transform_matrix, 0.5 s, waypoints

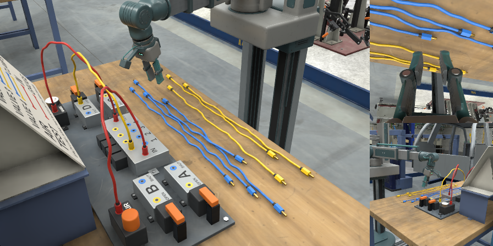R 580 170 109, -25 -10 -96, 35 -94 0, 25. Camera 1053 1131 633, -43 -71 -55, -85 53 -3
matrix: 0.905 0.347 -0.247 0.580 0.334 -0.938 -0.096 0.170 -0.265 0.004 -0.964 0.109; gripper: 0.025

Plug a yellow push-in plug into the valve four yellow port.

matrix: 0.471 0.863 -0.182 0.532 0.801 -0.505 -0.322 0.149 -0.370 0.005 -0.929 0.093
